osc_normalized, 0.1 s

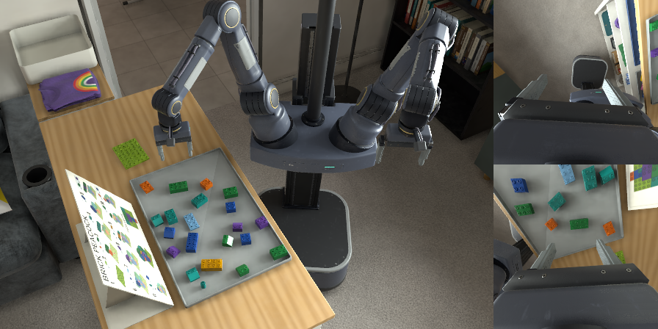R 289 -461 179, 0 0 -100, 27 -96 0, 80. L 387 219 310, 0 0 -100, 0 -100 0, 110. Base. Camera 1352 -136 1348, -66 -6 -75, -7 100 -1

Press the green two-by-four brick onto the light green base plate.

[0.010, -0.010, -0.132, 0.000, 0.000, 0.000, -0.45, 0.000, 0.000, 0.000, 0.000, 0.000, 0.000, -1.00, 0.000, 0.000, 0.000]
